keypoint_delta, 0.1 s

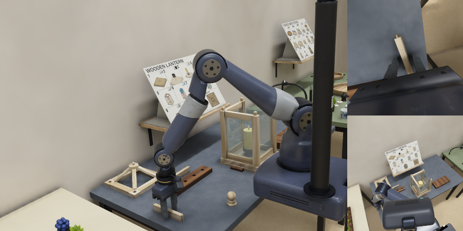R -82 720 1099, 0 100 0, -65 0 -76, 40. Base. Camera 1462, -3 31 95, 100 9 0

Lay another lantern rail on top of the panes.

R500500499475500470527500531 B500500500
